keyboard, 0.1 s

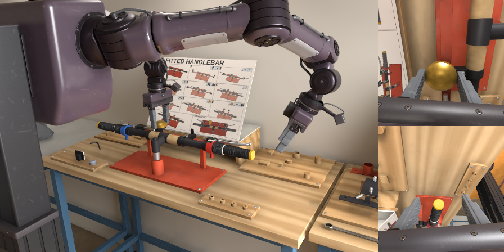R 245 384 947, -47 86 17, -33 0 -95, 70. L -130 407 1259, 0 100 1, -64 0 -77, 53. Base. Camera 545, -2 32 95, 100 5 0

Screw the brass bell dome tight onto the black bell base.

L> z11
